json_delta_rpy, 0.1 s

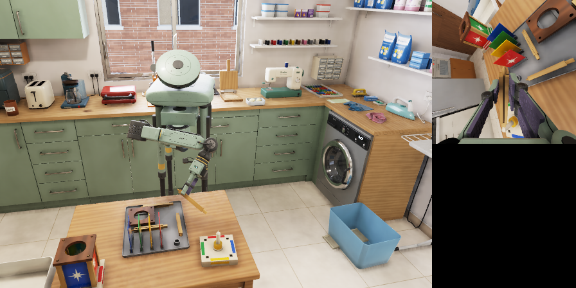R 689 91 984, 55 -45 -70, -74 12 -66, 17. Base. Camera 1873 257 1803, -90 -2 -43, -3 100 2

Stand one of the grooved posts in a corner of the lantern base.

{"arm": {"position": {"x": 9.4, "y": 11.3, "z": 3.8}, "rotation": {"roll": -4.0, "pitch": -0.8, "yaw": 4.0}, "grip": 0.00}}
